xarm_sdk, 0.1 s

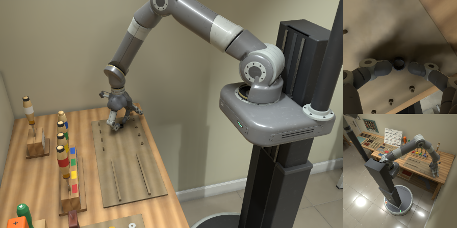R 465 -436 870, 0 -1 -100, -73 -69 1, 25, tips 0 -25 157, 30 123 159, 0 23 160, -30 122 159. Base. Camera 631 819 1721, -26 -80 -54, -95 31 1
arm.set_servo_cartesian([465.2, -435.9, 869.6, 179.7, -0.3, -46.8])
arm.set_gripper_position(140)
arm.move_thumb(0.0, -25.1, 157.5)
arm.move_index(30.3, 122.6, 159.0)
arm.move_middle(0.0, 23.3, 160.2)
arm.move_ring(-30.3, 122.1, 159.3)
base.move(0.0, 0.0, 0.0)

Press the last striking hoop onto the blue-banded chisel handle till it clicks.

arm.set_servo_cartesian([465.3, -435.2, 869.0, 179.7, -0.3, -46.7])
arm.set_gripper_position(138)
arm.move_thumb(0.0, -24.9, 157.5)
arm.move_index(30.3, 125.4, 156.2)
arm.move_middle(0.0, 23.6, 160.9)
arm.move_ring(-30.3, 126.0, 155.5)
